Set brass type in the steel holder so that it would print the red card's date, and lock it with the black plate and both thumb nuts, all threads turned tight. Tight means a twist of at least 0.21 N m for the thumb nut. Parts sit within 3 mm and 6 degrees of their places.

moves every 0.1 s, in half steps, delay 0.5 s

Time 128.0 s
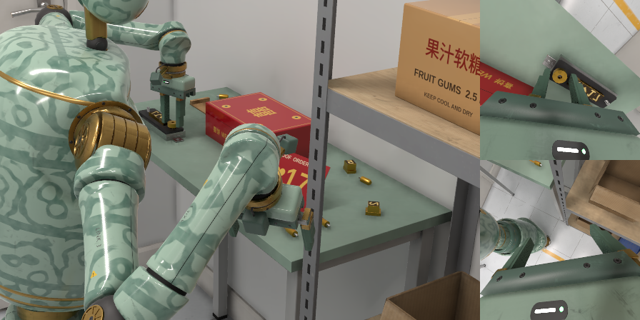C524 R517651520518584551594500467110e463658468 L463685725500600500419500559037e391623726

L500498500502386501500
L498498500500386502500
L500498500500388500500
Re500500502 L500500500502386501500e498508499
L500500498502386501500
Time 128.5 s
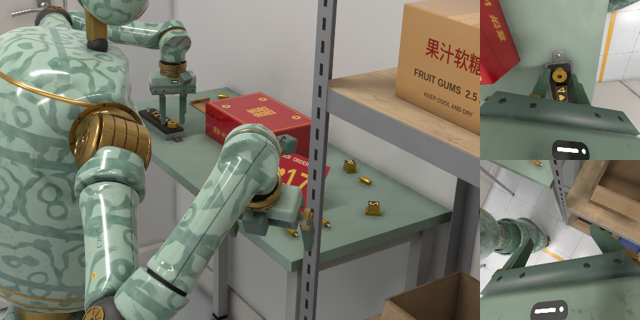C524 R517652520518584551594500467110e463659468 L463684725500600500405500469037e391623726

L500498498502386501500
L498500499502386501500
L500498500502386501500
L500500500500386502500
L500500500500386502500
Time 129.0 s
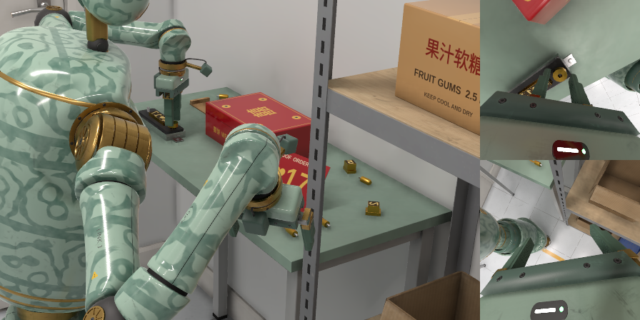C524 R517651520518584551594500467110e463659468 L463684725500600500479500402037e391624726

L500500500502386501500
Re498500500 L500498500502386501500e498508499
L498498500502386501500
L500498500502386501500
L498502499500386502500
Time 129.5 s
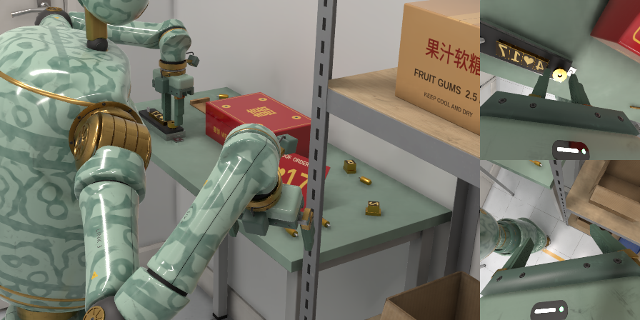C524 R517651520518584551594500467110e463659468 L463684725500600500574500433037e391624726

L500502498502386501500
L500502500502386501500
L500502500502386501500
L500502500500386500500e498506499
Re498496499 L500504500500394500500
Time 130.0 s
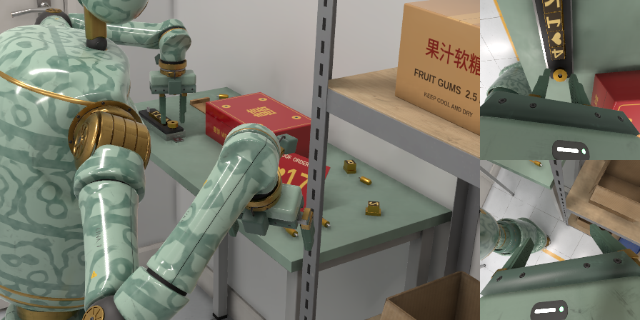C524 R517651520518584551594500467110e463659468 L463684725500600500598500520037e391625726

L500502500500432502500e500504500
hold
L498500499500496500500
L500498500500500500463
hold
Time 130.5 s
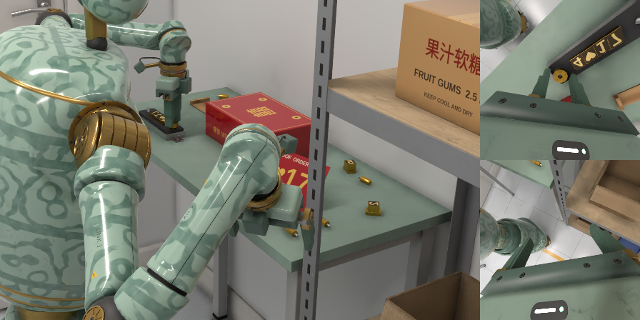C524 R517652520518584551594500467110e463659468 L463684725500600500522500597037e390625726

hold
hold
L500500498500508500500
L500500498500544498500
L500500498500584498500
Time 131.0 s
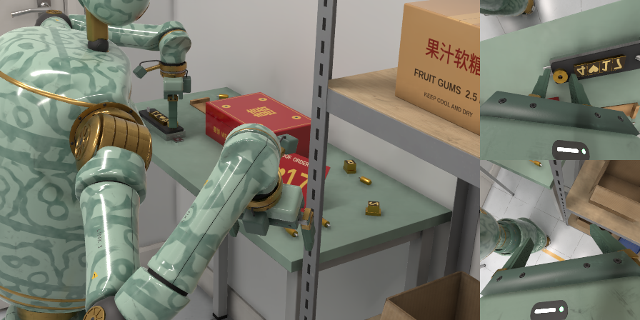C524 R517651520518584551594500467110e463658468 L463685725500600500492500600026e391626726

L500500498498604499500
L500500498498608499500
Re500500502 L500500498498608499500e500504500
L500500498498608499500
L500500498498608499500
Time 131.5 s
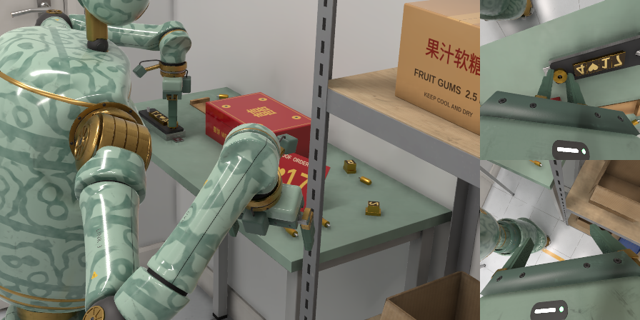C524 R517651520518584551594500467110e463658468 L463685725500600500505500600025e391625726

L500500498498608499500
L500500498498608499500
L500500498498606499500
L500500498498606499500
L500500498498608499500
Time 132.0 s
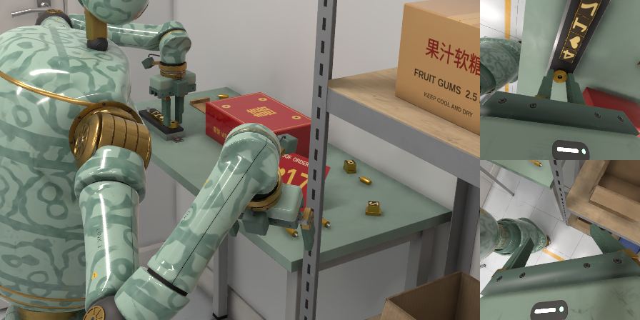C524 R517651520518584551594500467110e463659468 L463685725500600500585500553025e391625726

Re500498500 L500500498498608499500e498504499
L500500498496608499500
L500500498496608499500
L500500500496608499500
L500500500497608497500
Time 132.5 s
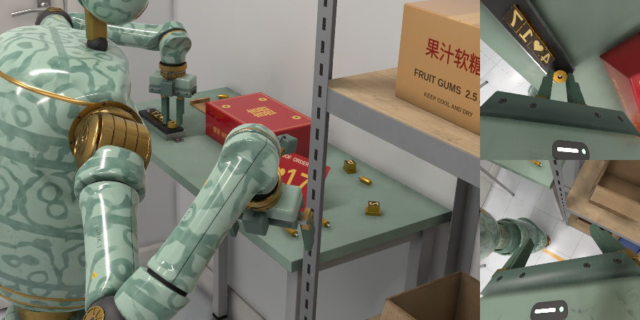C524 R517651520518584551594500467110e463659468 L463685725500600501591501460025e391624726

L500500500497608497500
L498500500498608499500
L498500500498606499500e500502502
L498500500498606499500
L500500500498608500500
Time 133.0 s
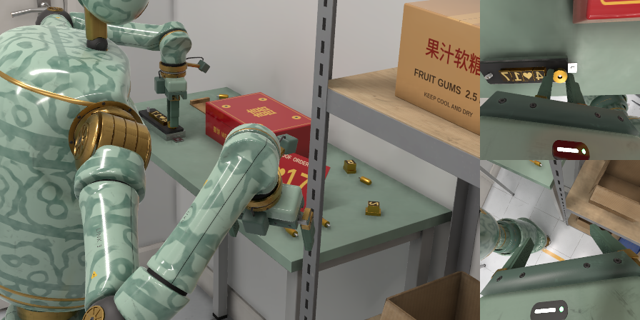C524 R517651520518584551594500467110e463658468 L464685725499600501517501401025e391624727

L500498500498608500500
L500498500498606500500
L498498500498608500500e499502502
L498498500498608499500
L498498500498608499500
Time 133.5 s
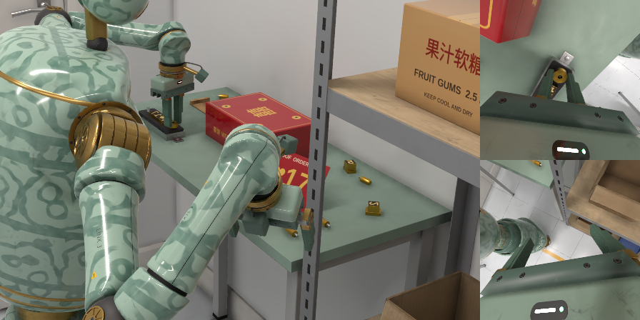C524 R517652520518584551594500467110e463659468 L464685725500600500428501431025e390623726

L498498500498600499500
L500498500498564500500
L500498500500524500500
hold
hold
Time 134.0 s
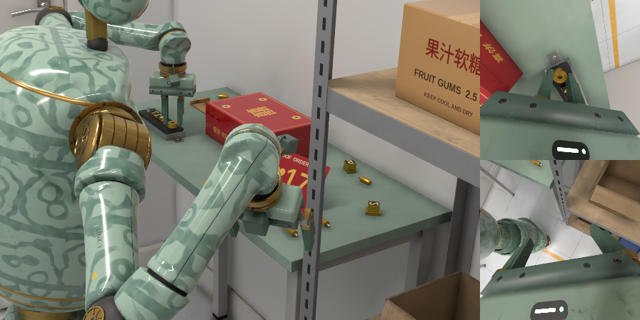C524 R517652520518584551594500467110e463659468 L464685725500600500403500522025e391623726

L498498500500500500500
L498498500500500500512
L498498500500492500500
L500498500500478500500
L500498500500442500500
Re500498500 L500498498502406501500e498508500
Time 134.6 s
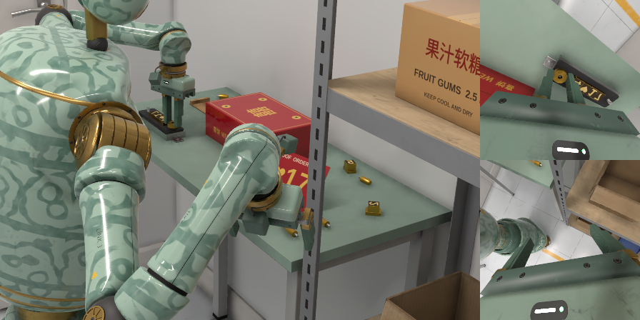C524 R517651520518584551594500467110e463659468 L464685725500600500424500565025e391622726

L500496498502390501500
L500494500502386501500
L498496500500386502500
L500496500502386500500
L500498498502386500500
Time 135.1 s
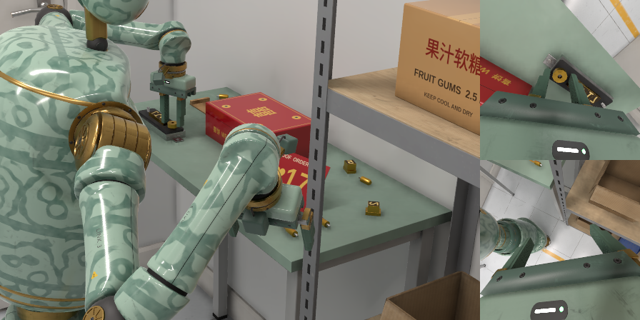C524 R517651520518584551594500467110e463659468 L463685725500600500412500548037e391622726

L500498498502386501500
L500500500500386502500
Re500498500 L500500500502386501500e498508500
L498498500502386501500
L500498500502386501500
